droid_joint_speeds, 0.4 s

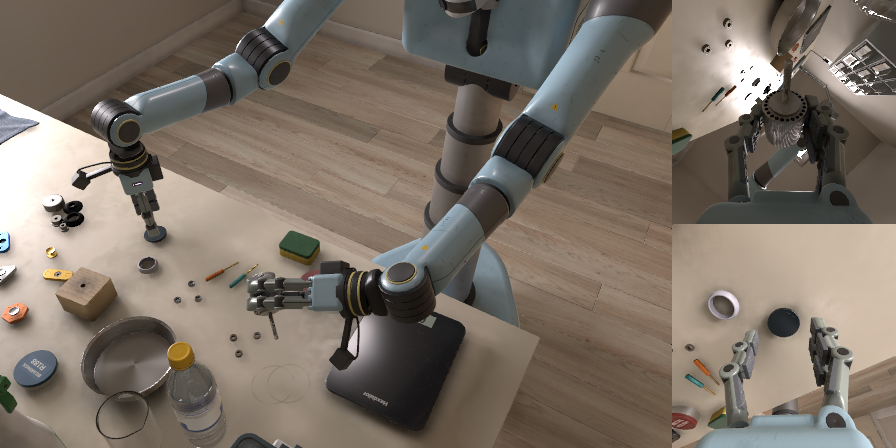R joints 43 21 54 17 -96 -156, 570 -441 45, 0 1 -100, -59 -81 0, 58. L joints 46 -11 41 -118 63 40, 662 -84 140, 29 -90 -33, 63 -8 77, 43. Torso joints 441. Camera 1063 297 835, -60 -37 -70, -53 85 0

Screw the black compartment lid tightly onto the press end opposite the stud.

[-0.02, -0.03, -0.16, -0.03, 0.19, 0.00, 0.44, 0.00, 0.00, 0.01, 0.00, 0.00, 0.00, 0.70, 0.000]
